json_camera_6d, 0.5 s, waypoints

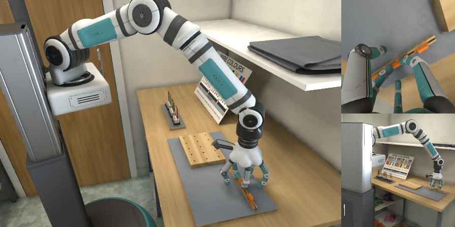R 245 224 807, 4 88 48, 98 -13 16, 94, tips 0 -54 147, 18 -5 148, 33 45 147, -32 45 146, -18 -5 148. Base. Camera 630, -4 -88 -48
{"arm": {"position": [0.245, 0.224, 0.807], "rotation": [-0.201, -0.464, 0.863, 0.979, -0.133, 0.157], "gripper": 0.094, "thumb": [0.000, -0.054, 0.147], "index": [0.018, -0.005, 0.148], "middle": [0.033, 0.045, 0.147], "ring": [-0.032, 0.045, 0.146], "little": [-0.018, -0.005, 0.148]}, "base": [0.000, 0.000, 0.000]}

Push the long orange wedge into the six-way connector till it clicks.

{"arm": {"position": [0.240, 0.196, 0.801], "rotation": [-0.201, -0.464, 0.863, 0.979, -0.133, 0.157], "gripper": 0.094, "thumb": [0.000, -0.053, 0.147], "index": [0.009, -0.005, 0.143], "middle": [0.032, 0.045, 0.147], "ring": [-0.032, 0.045, 0.147], "little": [-0.009, -0.005, 0.143]}, "base": [0.000, 0.000, 0.000]}
